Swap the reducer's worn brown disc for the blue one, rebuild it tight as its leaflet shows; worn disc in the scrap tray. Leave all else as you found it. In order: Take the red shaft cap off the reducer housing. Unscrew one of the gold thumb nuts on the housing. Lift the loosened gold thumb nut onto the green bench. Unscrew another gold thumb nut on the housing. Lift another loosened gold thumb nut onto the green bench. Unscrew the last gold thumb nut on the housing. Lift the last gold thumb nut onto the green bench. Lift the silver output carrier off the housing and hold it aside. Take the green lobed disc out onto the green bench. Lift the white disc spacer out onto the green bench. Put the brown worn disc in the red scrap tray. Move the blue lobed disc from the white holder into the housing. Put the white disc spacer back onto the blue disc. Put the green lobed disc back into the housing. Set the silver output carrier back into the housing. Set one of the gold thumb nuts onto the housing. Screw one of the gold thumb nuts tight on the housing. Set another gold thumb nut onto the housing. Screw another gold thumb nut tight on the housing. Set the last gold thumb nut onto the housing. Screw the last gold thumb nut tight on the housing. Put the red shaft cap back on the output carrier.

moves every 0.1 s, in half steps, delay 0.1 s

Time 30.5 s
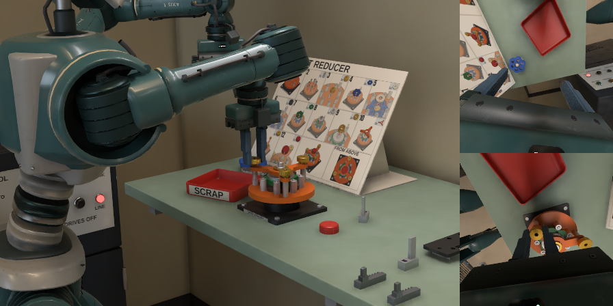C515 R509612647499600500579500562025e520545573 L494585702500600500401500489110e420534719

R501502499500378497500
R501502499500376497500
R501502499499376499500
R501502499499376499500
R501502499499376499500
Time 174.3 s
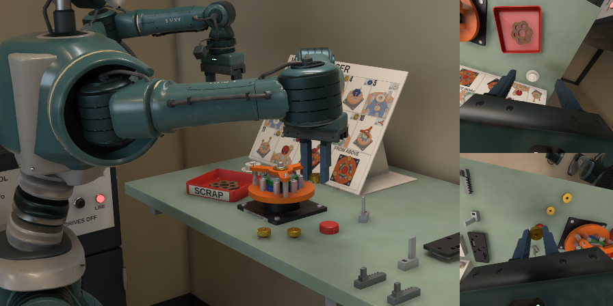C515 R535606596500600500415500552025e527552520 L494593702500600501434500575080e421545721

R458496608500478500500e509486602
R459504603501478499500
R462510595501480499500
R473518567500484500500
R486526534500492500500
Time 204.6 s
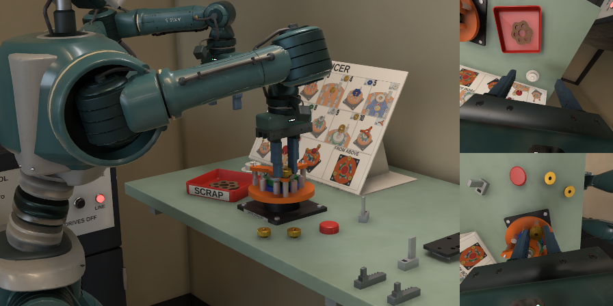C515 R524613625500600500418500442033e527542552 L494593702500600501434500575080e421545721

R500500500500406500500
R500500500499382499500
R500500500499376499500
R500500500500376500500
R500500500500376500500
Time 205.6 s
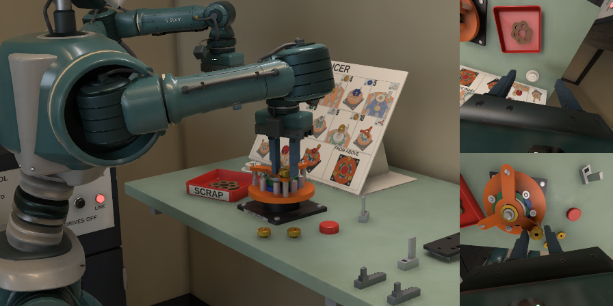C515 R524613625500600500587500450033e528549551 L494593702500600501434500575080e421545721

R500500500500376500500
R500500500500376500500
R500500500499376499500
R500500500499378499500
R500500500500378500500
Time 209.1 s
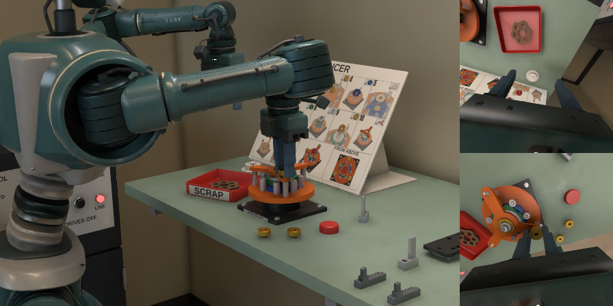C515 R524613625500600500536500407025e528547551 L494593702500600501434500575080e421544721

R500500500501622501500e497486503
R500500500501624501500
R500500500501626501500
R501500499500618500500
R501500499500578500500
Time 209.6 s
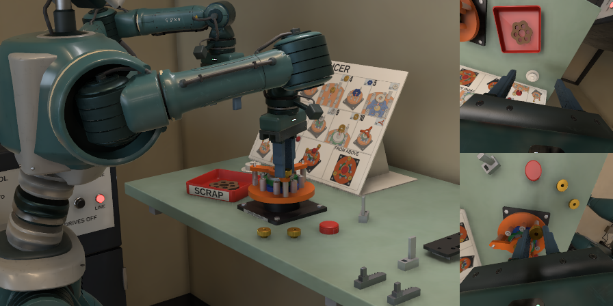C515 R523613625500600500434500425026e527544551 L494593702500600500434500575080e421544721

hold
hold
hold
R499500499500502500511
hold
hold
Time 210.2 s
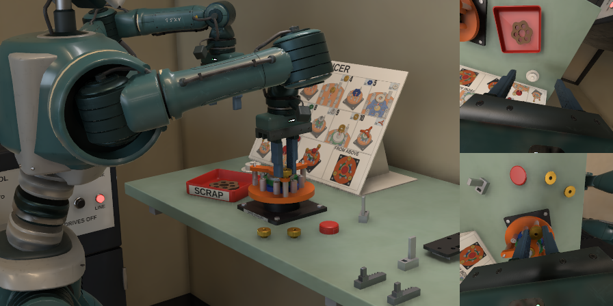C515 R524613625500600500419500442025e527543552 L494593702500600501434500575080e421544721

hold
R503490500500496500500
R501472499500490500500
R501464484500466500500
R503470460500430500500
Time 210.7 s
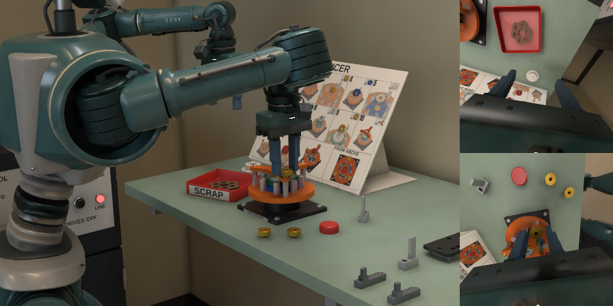C515 R524611625500600500420500440036e527542551 L494593702500600501434500575080e421544721

R505482441500404500500
R505494435499396499500
R504502434499396499505
R505506435499396499500e498506436
R505516441499396501500
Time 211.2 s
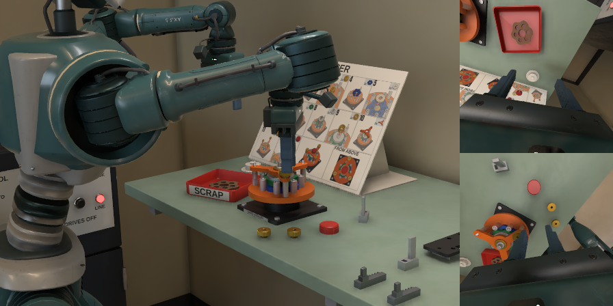C515 R525606611500600500487500401041e528543536 L494593702500600500434500575080e421544721

R504534450499394501500
R503550466500394500500
R501562484499396499500
R500566494499396499500
R500566500499394499500e504530507
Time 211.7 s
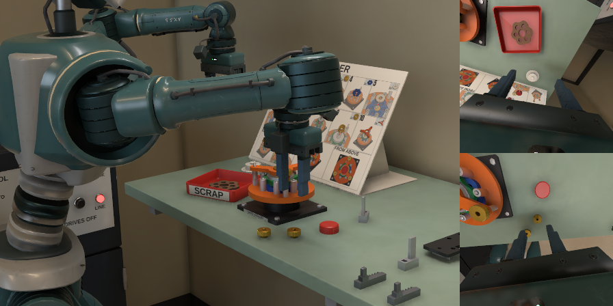C515 R526616600500600500573500431041e528550526 L494593702500600501434500575080e421545721

R500562500500406500500e503522506
R500550500500428500500e503524506
R500534500500456500500e501516501
R500516500501480499500
hold
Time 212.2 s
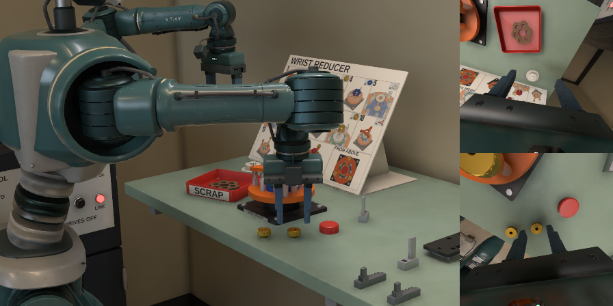C515 R526630600500600500600500496041e529556528 L494593702501600501434500575080e421544721

hold
hold
hold
R501502499
R500504497
R500512497
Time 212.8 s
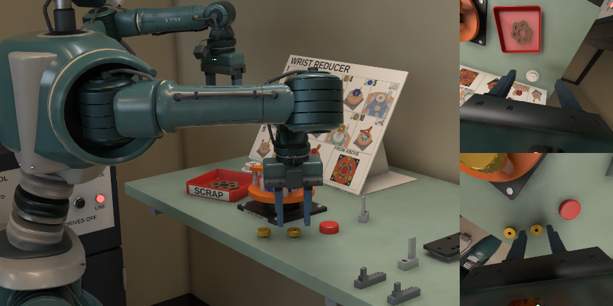C515 R526631600500600500600500499041e529556527 L494593702500600501434500575080e421544721

R499520499
R500524500
R500522500
hold
R500504500
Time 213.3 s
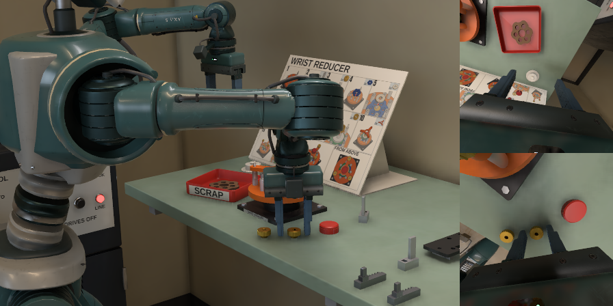C515 R526636599500600500600500499041e529559528 L494593702500600501434500575080e421544721

hold
R500500500500500500479
hold
hold
hold
hold
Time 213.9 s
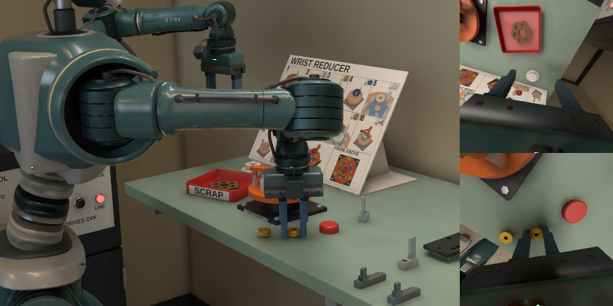C515 R526636599500600500600500498025e529559528 L494593702500600501434500575080e421544721

hold
R500500500500500500492
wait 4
R500478500500492500500
R500452500500480500500
R501422501500448500500
R500404503499414501500
R503396517499394499500
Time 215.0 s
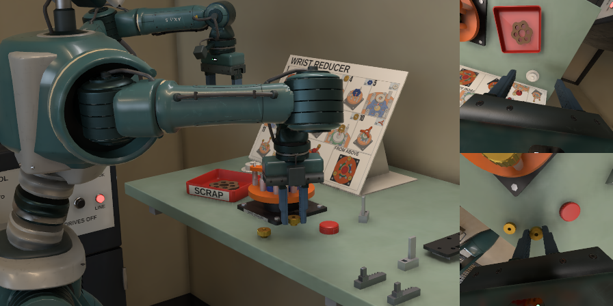C515 R526627599500600501599500516025e528555526 L494593702500600501434500575080e421544721

R506402534499390499500
R511428562499390499500
R517454588500390500500
R519480603499388499500e500498602
R520494607499388499500e493502609
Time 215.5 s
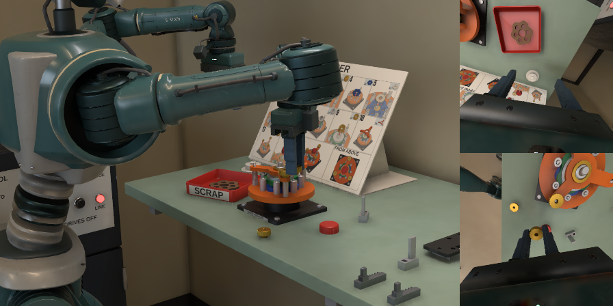C515 R528606611500600500542500591025e529547537 L494593702500600501434500575080e421544721

R522500609500388497500
R522500609501390499500
R520506605501392499500
R520512596500400497500
R514522568500426497500
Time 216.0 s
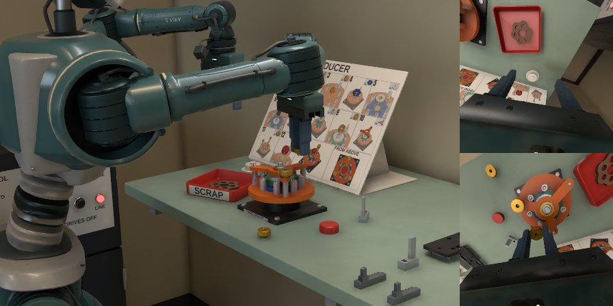C515 R533605639499600500447500585025e524549565 L494593702500600501434500575080e421544721

R507526535500456497500
R506520511501482499500
hold
R500502500501500499500
R500500500
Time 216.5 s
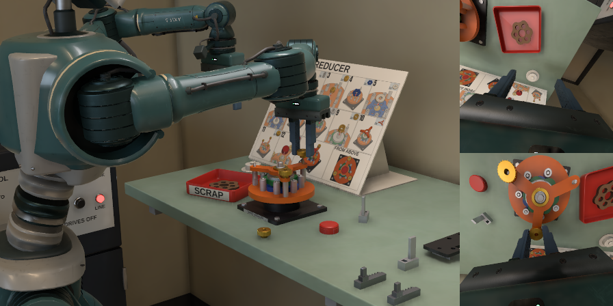C515 R535610649500600500420500560025e520553576 L494593702500600501434500575080e421544721

hold
hold
hold
R499502499500496500500
R499504499500492500500
R500508500
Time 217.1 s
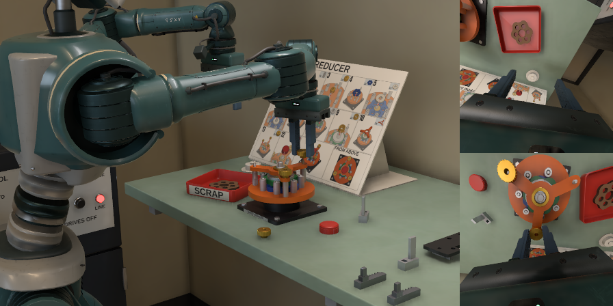C515 R535610649500600500419500559025e520553575 L494593702500600501434500575080e421544721

R500510500
R500512500
R500510500
R500506500
hold
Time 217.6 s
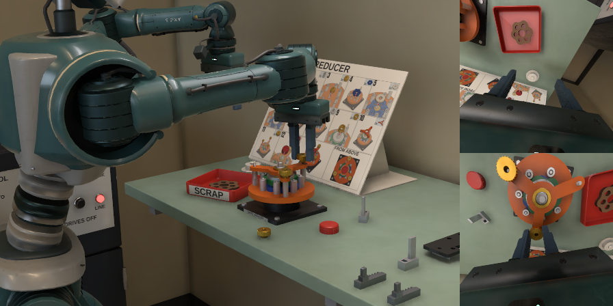C515 R535612649500600500418500557025e520554575 L494593702500600501434500575080e421544721

hold
R500502500500548500500
R500502500500598500500
R499502499501622501500
R499502499501624501500
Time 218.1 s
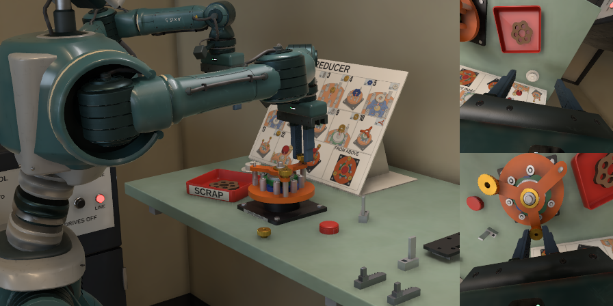C515 R535612649500600500450500587025e520554575 L494593702500600501434500575080e421544721

R499502499501624501500
R500502500501624501500
R500502500503624500500
R499502499503624500500
R499502499503622500500e501492499
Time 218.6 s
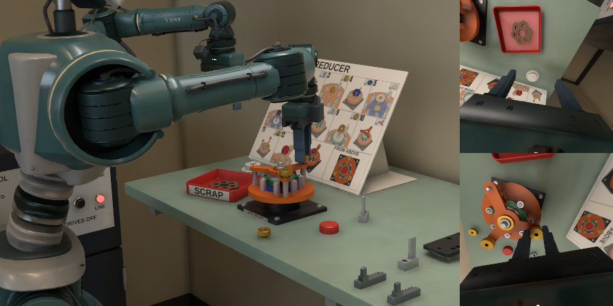C515 R535612649500600499556500583025e520553576 L494593702500600501434500575080e421544721

R499502499503624500500
R499502499503624500500
R500502500503624500500
R500502500503622500500
R499502499503624500500
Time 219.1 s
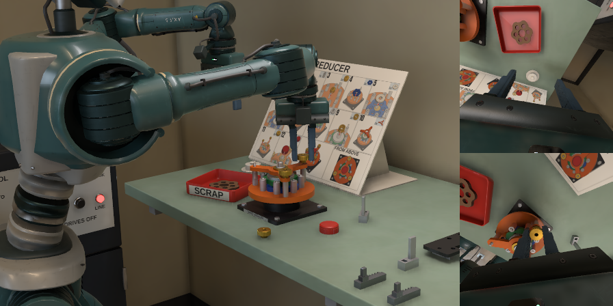C515 R535612649500600500599500487025e520552576 L494593702500600501434500575080e421544721

R499502499501624501500e499488499
R499502499501624501500
R499502499501624501500
R499502499501624501500
R499502499501624501500
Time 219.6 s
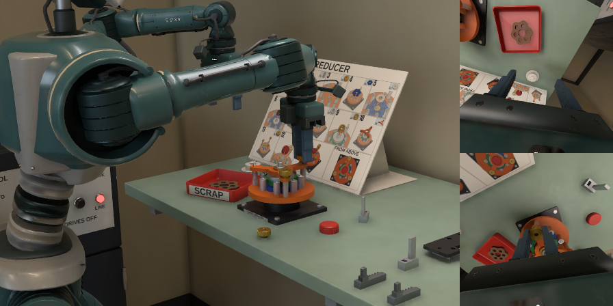C515 R535612649500600500532500405025e519550576 L494593702500600501434500575080e421544721

R499502499501624501500
R499502499503624500500
R499502499504624501500
R499502499504624501500
R499502499501614501500
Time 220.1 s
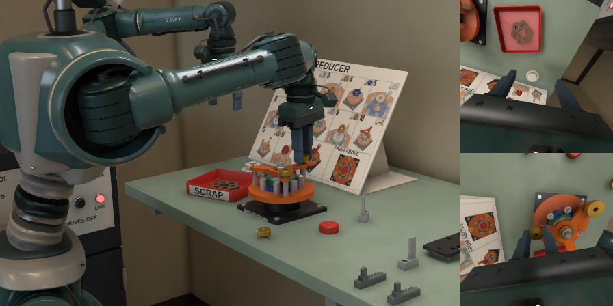C515 R535613649500600500429500429025e519548576 L494593702500600501434500575080e421544721

R499500499501574501500
hold
R499500499500506500500
hold
hold
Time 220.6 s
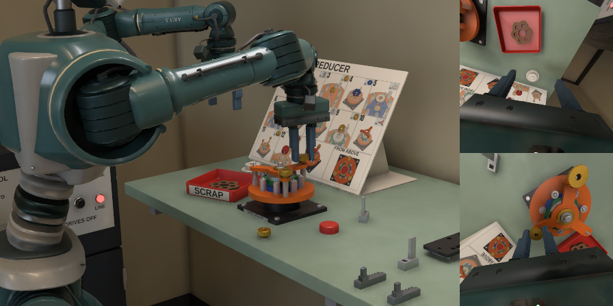C515 R535613649500600500406500467025e519547576 L494593702500600501434500575080e421544721

R499502499500498500510
R499502499500488500508
R501500499500448500500
R501498501499404499500
R501498501499382499500
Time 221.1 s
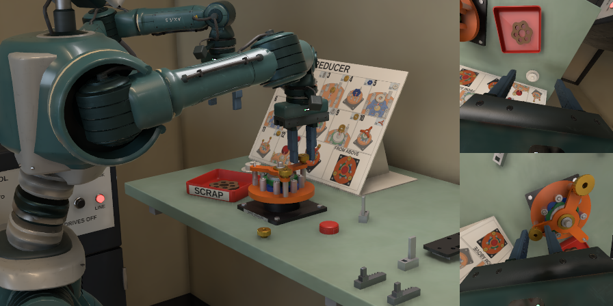C515 R535613649500600500416500445033e519547576 L494593702500600501434500575080e421544721

R500500500497376500500
R501500499499376499500
R500500500499376499500
R499498501499378499500
R499500501499378499500
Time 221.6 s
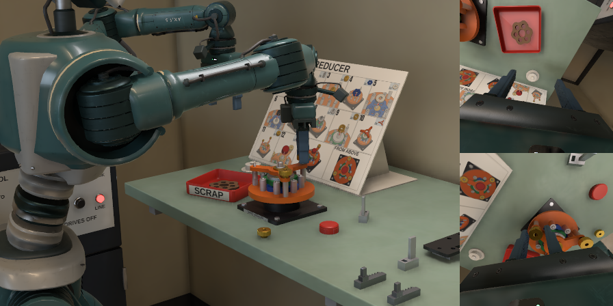C515 R535612649500600500512500401033e520549576 L494593702500600501434500575080e421544721

R500500500499376499500
R501500499499376499500
R500500500497376500500
R499500501497378500500
R499500501499378499500
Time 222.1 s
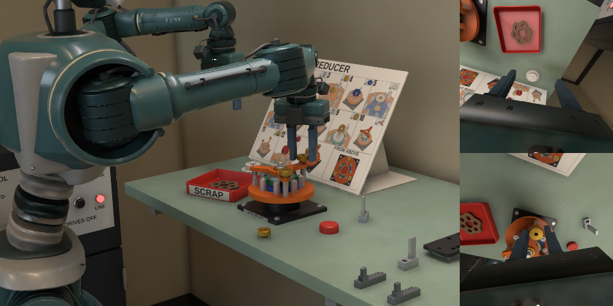C515 R535612649500600500594500466033e520551575 L494593702500600501434500575080e421544721

R500500500500376500500
R501500499500376500500
R503500500499376499500
R500500500499376499500
R499500501497376500500
